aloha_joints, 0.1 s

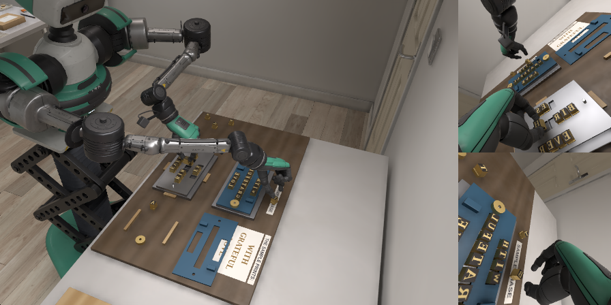R joints 93 10 -93 42 95 -40 -45, 739 -25 66, 37 -17 -91, 40 91 -1, 11, tips 15 28 124, 15 65 126, 7 44 74, -10 40 66, -21 39 59. L joints 101 29 -102 123 48 -85 100, 437 1 74, 0 1 -100, -100 -2 0, 3, tips 15 -33 124, 16 -58 125, 7 -45 63, -10 -43 56, -22 -42 51. Torso joints 214. Base. Camera 859 -797 832, -26 73 -63, 93 36 3
[1.758, 0.501, -1.784, 2.141, 0.836, -1.489, 1.749, 0.03, 0.015, -0.033, 0.124, 0.016, -0.058, 0.125, 0.007, -0.045, 0.063, -0.010, -0.043, 0.056, -0.022, -0.042, 0.051, 1.619, 0.171, -1.630, 0.731, 1.652, -0.691, -0.784, 0.12, 0.015, 0.028, 0.124, 0.015, 0.065, 0.126, 0.007, 0.044, 0.074, -0.010, 0.040, 0.066, -0.021, 0.039, 0.059, 0.214, 0.000, 0.000, 0.000]

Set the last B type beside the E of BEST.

[1.757, 0.504, -1.785, 2.141, 0.834, -1.486, 1.746, 0.00, 0.017, -0.045, 0.121, 0.018, -0.047, 0.121, 0.006, -0.045, 0.062, -0.010, -0.044, 0.055, -0.021, -0.041, 0.051, 1.617, 0.172, -1.631, 0.733, 1.650, -0.688, -0.782, 0.12, 0.015, 0.029, 0.124, 0.014, 0.065, 0.125, 0.007, 0.044, 0.074, -0.010, 0.040, 0.066, -0.021, 0.040, 0.059, 0.214, 0.000, 0.000, 0.000]
